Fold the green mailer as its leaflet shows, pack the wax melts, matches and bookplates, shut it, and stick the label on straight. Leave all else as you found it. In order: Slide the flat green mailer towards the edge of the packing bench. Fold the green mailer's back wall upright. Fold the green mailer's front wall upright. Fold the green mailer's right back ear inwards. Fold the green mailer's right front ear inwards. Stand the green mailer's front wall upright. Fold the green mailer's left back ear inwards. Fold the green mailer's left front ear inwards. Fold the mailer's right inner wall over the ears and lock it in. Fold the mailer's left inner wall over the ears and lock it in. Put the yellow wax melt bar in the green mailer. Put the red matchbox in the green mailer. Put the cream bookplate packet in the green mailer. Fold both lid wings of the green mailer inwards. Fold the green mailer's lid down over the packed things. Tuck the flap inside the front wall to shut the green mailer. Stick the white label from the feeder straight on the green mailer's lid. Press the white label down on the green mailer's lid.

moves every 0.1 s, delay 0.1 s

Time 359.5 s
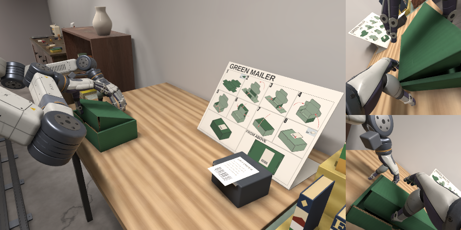C526 R422592463528592526567462563096t515488622i521606624m503606625r487607622l472603603e435571364 L429612491507600495414509550096t515511623i521404626m504396625r487396622l472397603e326577503

R500505500501501499500 Li502504501
Li502501500
R501502501
Li501500500
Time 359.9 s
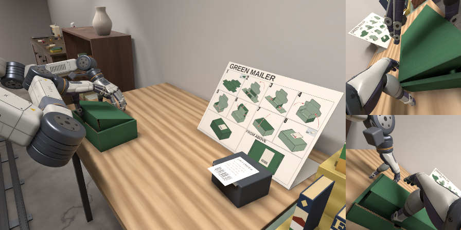C526 R422593463529592526567461563096t515488622i521606624m503606625r487607622l472603603e435571363 L429611491508600495414509550095t515511623i521406627m504396625r487396622l472397603e326576503

hold
hold
hold
hold
hold
hold
Li502500500
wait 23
R498502498497499504500
R494504495493498507500
R492504492492498509500
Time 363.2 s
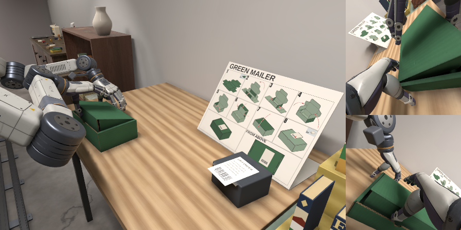C526 R421594462525594524568465564096t515489622i521606624m503606625r487607622l472603603e435571363 L429612491508600495414509550095t515511623i521405627m504396625r487396622l472397603e326577503

R491502489493498508500
R489499482494498506500t500498500
R488495476496498504500t499496500 Li499501500
R488493473497498503500e504494484
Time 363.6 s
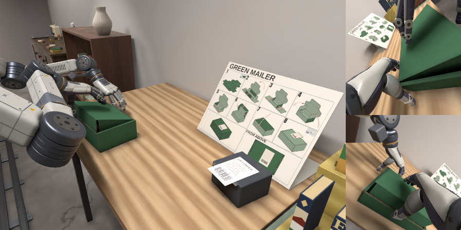C526 R417595456515598515569478569096t516491623i521606624m503606625r487607622l472603603e436571362 L429612490508600495414509550095t515511623i522405627m504396625r487396622l472397603e325577503

R489494474497498503500t500498500e504494485
R491500480496498503500t500499500e502497488
R493508487496499504500e499501492
R495513493496500504500e498502495
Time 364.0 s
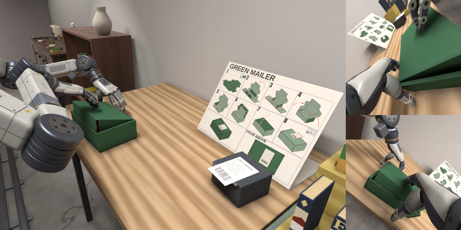C526 R413594447511599512568484572096t515488623i521606624m503606625r487607622l472603603e437569356 L429612490508600495414509550095t515511623i521406627m504396625r487396622l472397603e325577503

R496515496496500504500
R498516498496500503500i501500500m501500500 Li500495499
R499515499497500502500 Li500492499
R500513500m501499501 Li500492498
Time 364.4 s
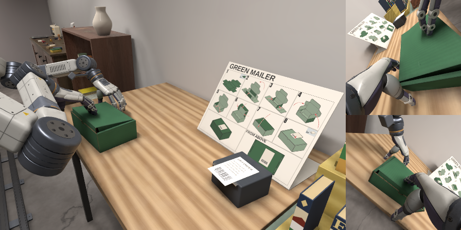C526 R411599445506600506569491572096t515488623i521606624m504607625r487607622l472603603e436570355 L429612490508600495414509551096t515511623i521404626m504396625r487396622l472397603e325576503

R500510500499500501500 Li500494499
hold
R500501500m500499500
R500493500
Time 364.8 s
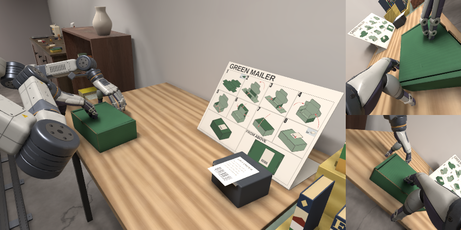C526 R411602445506600506569492572096t515487623i521606624m504607625r487607622l472603603e435571354 L429612490508600495414509551096t515511623i521396625m504396625r487396622l472397603e325577503

R500483500501500500500
R500477500502500499500
R499478500
R499483500501500499500
